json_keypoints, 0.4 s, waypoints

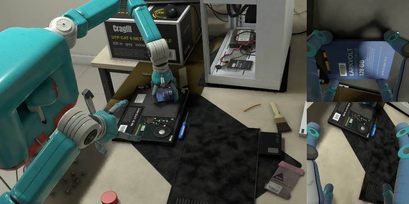R 433 -88 284, -11 75 -65, 95 -11 -29, 126, tips 0 -73 123, 72 0 123, 0 72 123, -72 0 123. L 372 398 32, 1 2 -100, -35 -94 -2, 98, tips 0 56 124, 55 0 123, 0 -56 123, -55 0 124. Camera 906 -751 936, -37 72 -59, 92 36 -14
{"right": {"points": [446.4, -178.5, 361.6, 363.9, -80.2, 304.5, 503.0, -96.3, 262.7], "thumb": [0.0, -72.5, 123.2], "index": [72.4, 0.0, 123.3], "middle": [0.0, 72.4, 123.3], "ring": [-72.4, 0.0, 123.3]}, "left": {"points": [371.2, 395.3, 152.3, 351.2, 342.3, 31.2, 392.5, 453.0, 33.5], "thumb": [0.0, 56.0, 123.7], "index": [54.9, 0.0, 123.5], "middle": [0.0, -55.5, 123.3], "ring": [-54.7, 0.0, 123.7]}}

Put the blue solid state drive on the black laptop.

{"right": {"points": [445.9, -178.3, 361.9, 363.5, -79.9, 304.7, 502.6, -96.1, 263.1]}, "left": {"points": [371.2, 395.1, 152.3, 349.9, 338.4, 31.0, 394.0, 456.6, 33.7], "thumb": [0.0, 60.9, 123.4], "index": [59.4, 0.0, 123.3], "middle": [0.0, -59.9, 122.9], "ring": [-59.0, 0.0, 123.4]}}
